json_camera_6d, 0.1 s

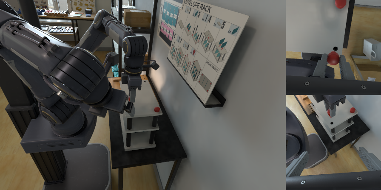R -89 38 489, 9 33 94, 96 24 -18, 110. L -47 9 694, -9 80 59, 21 60 -77, 25. Base. Camera 772, 9 -80 -59
{"right": {"position": [-0.089, 0.038, 0.489], "rotation": [0.279, -0.913, 0.297, 0.956, 0.235, -0.176], "gripper": 0.110}, "left": {"position": [-0.047, 0.009, 0.694], "rotation": [0.974, -0.051, 0.219, 0.205, 0.599, -0.774], "gripper": 0.025}, "base": [0.000, 0.000, 0.000]}

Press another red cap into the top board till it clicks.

{"right": {"position": [-0.089, 0.038, 0.490], "rotation": [0.278, -0.913, 0.297, 0.956, 0.235, -0.175], "gripper": 0.110}, "left": {"position": [-0.050, 0.030, 0.699], "rotation": [0.974, -0.051, 0.219, 0.205, 0.595, -0.777], "gripper": 0.000}, "base": [0.000, 0.000, 0.000]}
